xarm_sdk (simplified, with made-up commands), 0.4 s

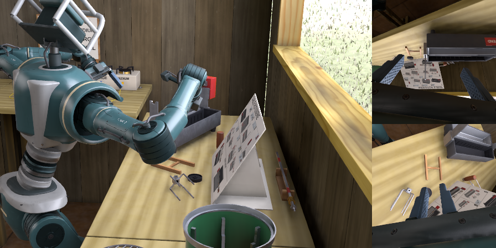R 335 -248 256, 25 62 -74, 73 38 56, 22. L 377 315 209, 34 -65 -68, 94 28 20, 110. Base. Camera -523 -1439 705, 56 77 -31, 81 -59 2
right.set_servo_cartesian([334.6, -248.4, 256.4, 142.8, -21.2, 132.7])
right.set_gripper_position(173)
left.set_servo_cartesian([376.9, 314.6, 209.3, 164.1, 44.7, 95.5])
left.set_gripper_position(850)
base.move(0.0, 0.0, 0.0)

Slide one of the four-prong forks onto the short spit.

right.set_servo_cartesian([336.6, -322.8, 249.1, 146.2, -29.9, 116.8])
left.set_servo_cartesian([377.0, 314.5, 209.2, 164.1, 44.7, 95.5])
base.move(0.0, -0.1, 0.0)
